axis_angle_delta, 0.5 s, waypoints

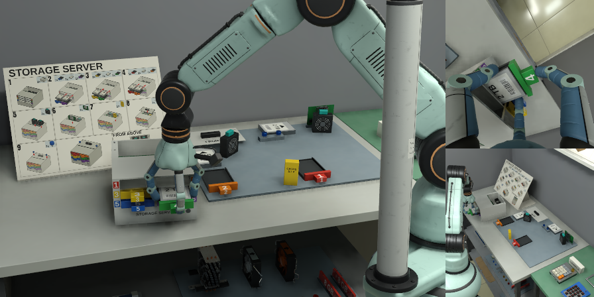R 375 368 97, 2 0 -100, -13 99 0, 74, tips 0 -49 147, 34 17 146, -41 22 147. Base. Camera -618 955 763, 74 -53 -43, -57 -82 2

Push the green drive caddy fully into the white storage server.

position: 0.0 0.0 0.1; rotation: -0.34 -0.86 0.38 0.2; gripper: 9.7; thumb: 0.0 -0.7 0.0; index: 1.4 1.0 0.1; middle: -0.8 0.6 0.0
base: 0.0 0.0 0.0
